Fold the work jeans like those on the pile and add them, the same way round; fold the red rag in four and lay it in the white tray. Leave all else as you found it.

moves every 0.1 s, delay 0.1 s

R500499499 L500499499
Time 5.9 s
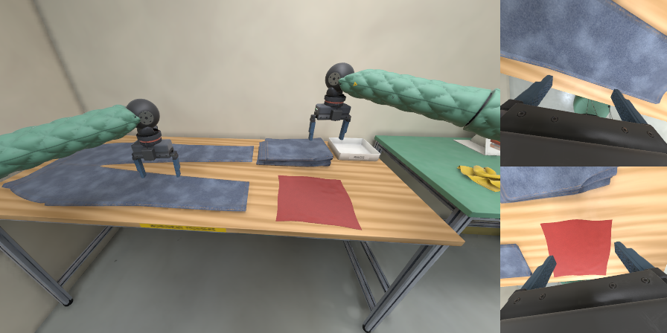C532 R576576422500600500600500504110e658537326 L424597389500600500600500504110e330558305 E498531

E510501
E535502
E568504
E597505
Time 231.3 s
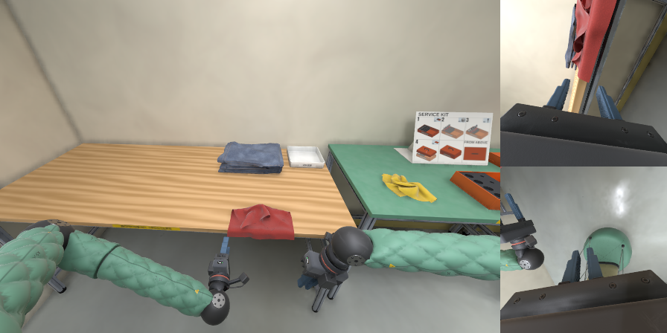C534 R541654321461592502592539493013e682584286 L479668366506503600500600497050e362614329 E503533

R485498496495505507500e498502505
R482498495494507509500e497502505
R478497495492509511500e496503506
R476496494490510512500e496505506
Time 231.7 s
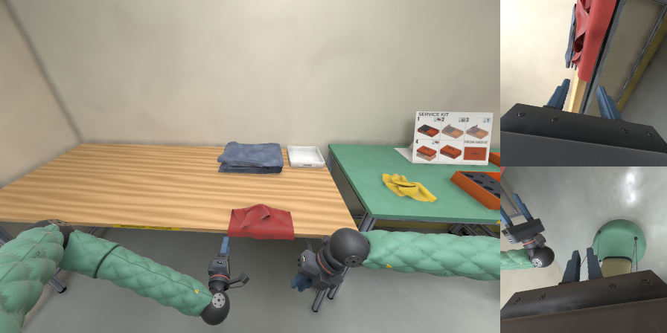C534 R535654319451587499586548482013e681585287 L479667366506504600500600496050e362614329 E503533

R474495494489512513500e496506506
R472493495488513515500e495506506
R470491496486514516500e495507507
R469489498483516518500e494508507
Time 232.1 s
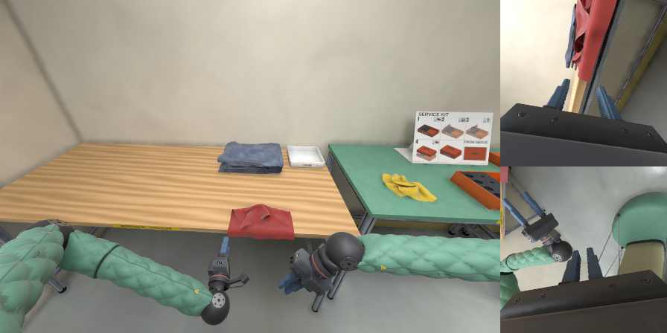C534 R524652318434575495570558459013e680587289 L479667366506503600500600497050e362614329 E503533

R469488500482517518500e494510507
R470485502480518519500e494509507
R471484505478519520500e493510507
R473483509477520520500e493511507
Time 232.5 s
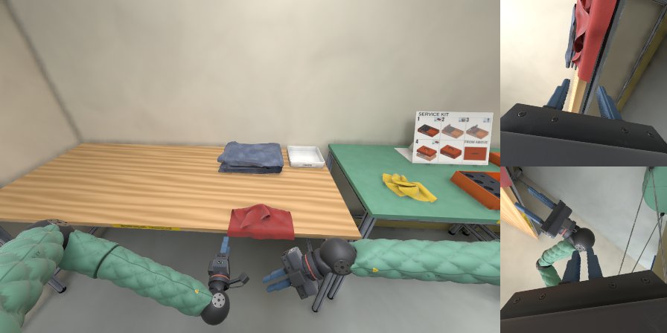C534 R512647318416555496541557429013e677590292 L479667366506504600500600496050e362614329 E503533

R475483512475521521500e492511508
R478482515474521522500e492512508
R481483519473521522500e491512509
R485485523472522523500e490514509
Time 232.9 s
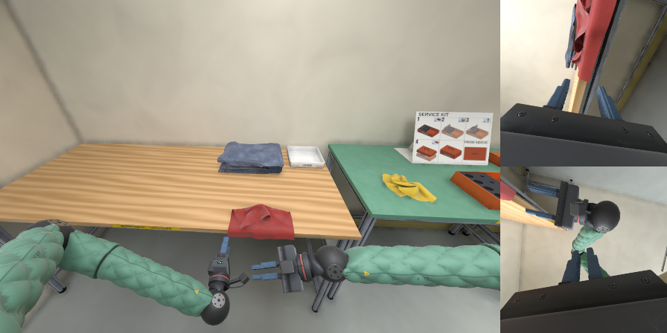C534 R503640324404528507503534406013e675594294 L479667366506503600500600497050e362614329 E503533

R490487526471523523500e490515508
R495491528471522523500e490516507
R500493531472522523500e490515507
R505497531474522523500e490515506
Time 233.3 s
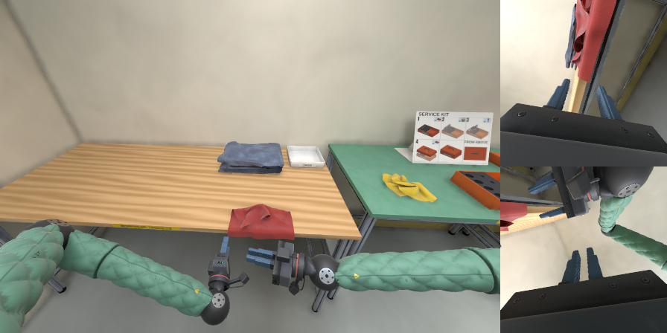C534 R500636338406502534466483408013e671600298 L479667366506503600500600497050e362614329 E503533

R511503532474522524500e490516506
R515507531475522524500e490515506
R519510530476522523500e490514506
R522513527478522523500e490513506
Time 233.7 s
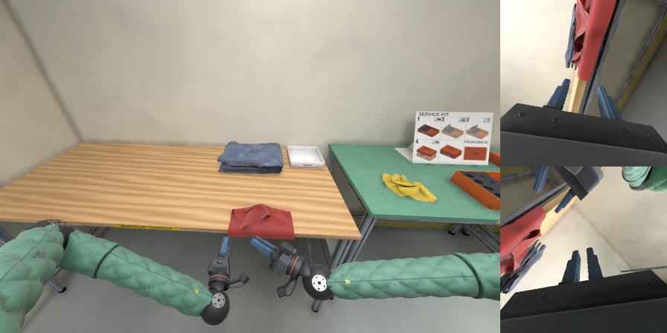C534 R505638350420491560455444431013e668604299 L479667366506504600500600496050e362615329 E503533

R525517524480522522500e490513506
R527519521482522521500e490513506
R529521517484521520500e490512505
R530522513486521519500e490512505
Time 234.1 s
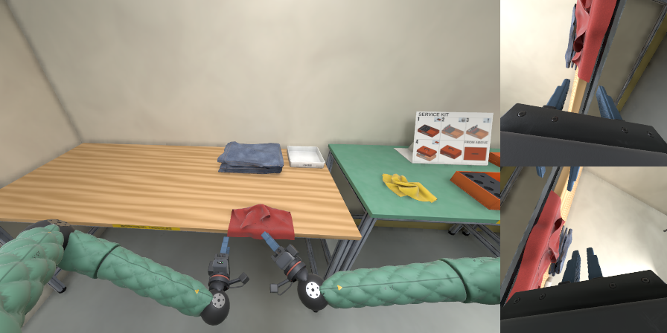C534 R516646360445491583461415464013e664609301 L479667366506504600500600497050e363614329 E503533

R529521510488520518500e491511505
R528521506489519516500e490511505
R527520503491518514500e491510504
R526519501492517513500e491509504
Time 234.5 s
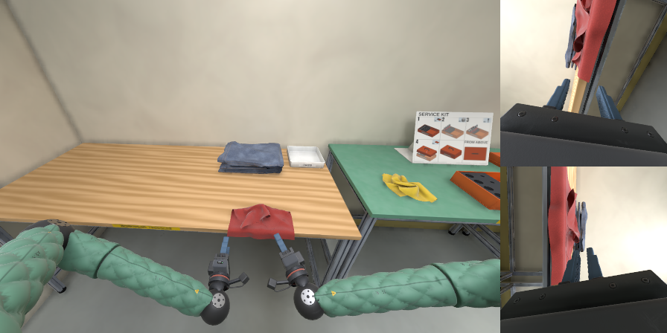C534 R528655364471496596477403488013e661613302 L479667366506504600500600496050e363614329 E503533

R524518499494516512500e492508504
R522515498496514510500e493507503
R518512496497512508500e494507503
R516511496497511507500e494506503
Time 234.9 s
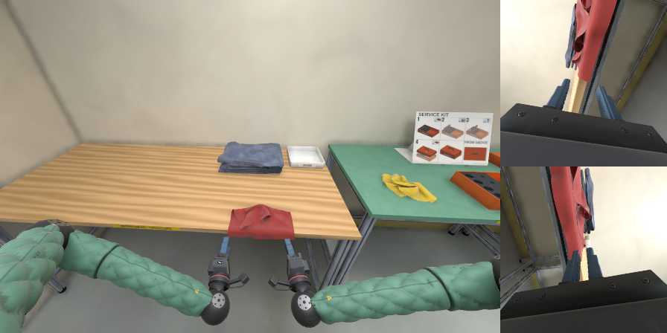C534 R538663364492500600491400500013e659616303 L479668366506503600500600497050e363614329 E503533

R513509496498509506500e495505503
R510506496499507504500e496503502
R508505496499505503500e497503501
R505502498499503502500
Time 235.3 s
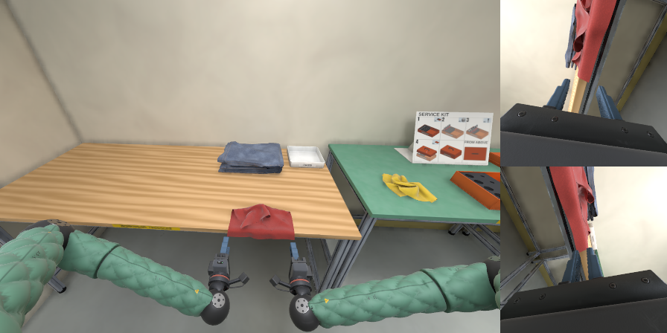C534 R543667362504503600499400503013e658618304 L479667366506503600500600497050e363615329 E503533

hold
R500498499500501500500
hold
hold
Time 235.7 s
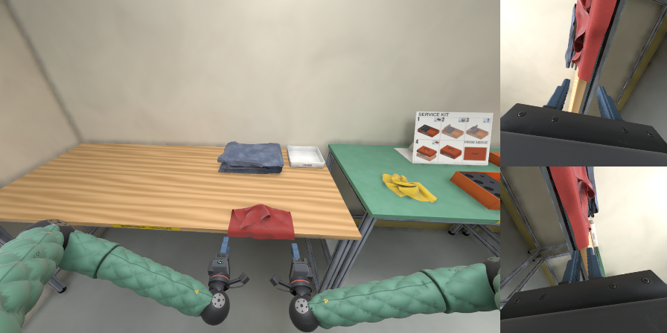C534 R544667362506504600501400504013e657618303 L479667366506503600500600497050e363614329 E503533

R499499500500500499538 L503498499
R499499501 L507498500500501500500
R499500503 L506499501
R500500504 L502500503
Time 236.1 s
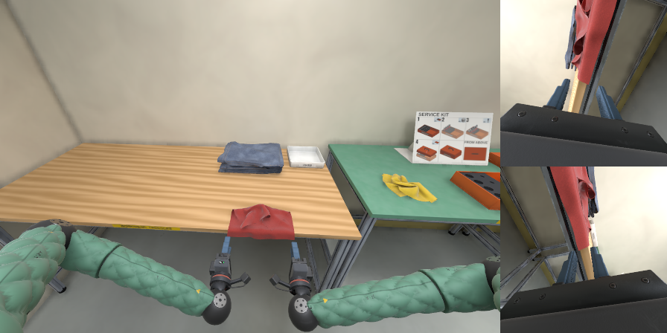C534 R544667363506504600500400504036e657619304 L481667367507504600500600496050e364615330 E503533

R500500505 L500500505
R500499506 L500500506
R500499508 L500500508
R500499510 L501499510
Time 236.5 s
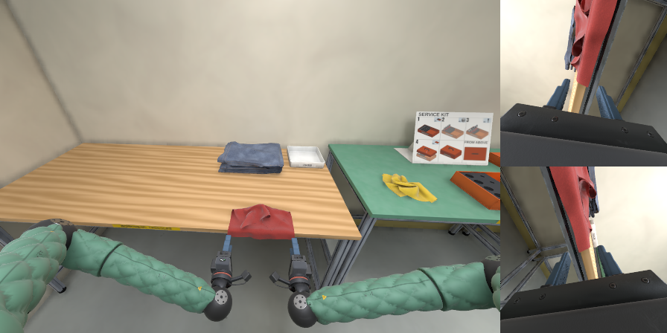C534 R544668365506504600500400504051e657618304 L481668369506504600500600496050e364615330 E503533

R501499512e498495507 L501498512
R501498513 L501499513e503495506
R500498513 L500499513e503495505
R500498511 L500499512e503496504
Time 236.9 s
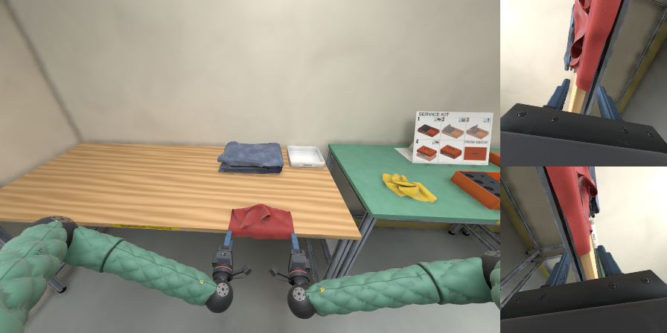C534 R545667371506504600500400504051e656617306 L481668374507503600500600497050e364613331 E503533

R500498508 L500499508
R500499505500500500494 L500498506500500500496
R500498502 L500497503
R500497501500500500493 L500497501500500500493
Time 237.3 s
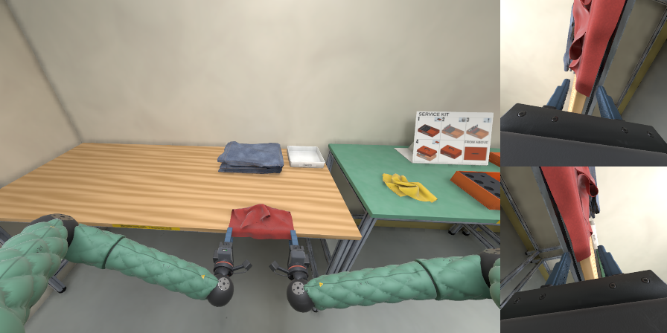C534 R545667374506504600500400504048e656616307 L481668378506504600500600496046e365612332 E503533

R500496499500500500494 L500497499500500500494
R500496498 L500496499500500500493
R500496497501500500494 L500495497500500500494
R499496497 L500495496500500500493
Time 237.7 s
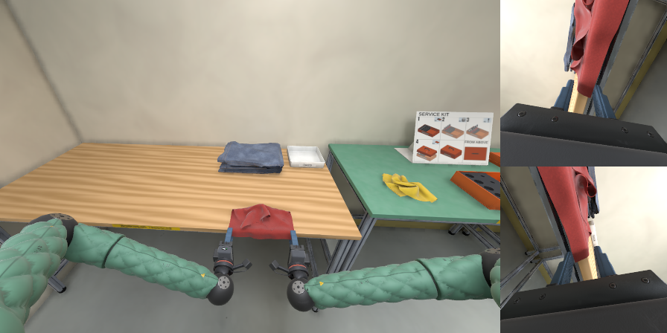C534 R545666374506504600500400504033e656615307 L482667378506504600500600496034e365612332 E503533

R499496496500500500494 L499496495500500500494
R499496495 L499496496500500500493
R500496496500500500494 L500496497
R500496498 L500496498501500500495
